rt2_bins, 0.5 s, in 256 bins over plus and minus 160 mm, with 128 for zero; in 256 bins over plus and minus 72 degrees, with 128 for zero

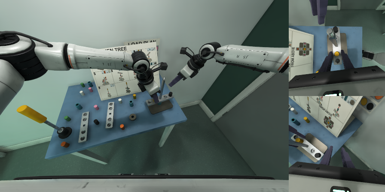R 609 -183 891, 27 33 -91, 77 -64 0, 36. L 492 -59 879, 14 -29 -95, -90 -43 0, 36. Base. Head 0 50. Camera 147 0 1307, 65 0 -76, 0 -100 0

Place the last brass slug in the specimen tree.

0 139 161 135 128 128 128 184 124 140 149 129 129 128 183 128 128 128 128 128
